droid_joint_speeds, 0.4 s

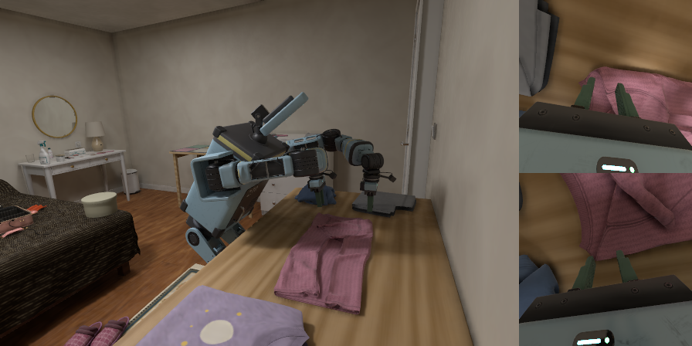R joints 132 -8 -98 98 -90 82 -75, 385 126 859, 15 1 -99, 0 -100 -1, 39. L joints 136 21 -112 75 107 -77 51, 607 129 864, 1 0 -100, 1 -100 0, 38. Torso joints 330. Base. Camera 695 -1165 1333, -43 87 -24, 90 43 -4

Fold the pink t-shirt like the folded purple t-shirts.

[-0.19, -0.05, -0.06, -0.23, 0.07, -0.06, -0.19, 0.69, -0.10, 0.03, -0.05, 0.07, -0.08, 0.12, 0.04, 0.69, 0.005, 0.000, 0.000, 0.000]
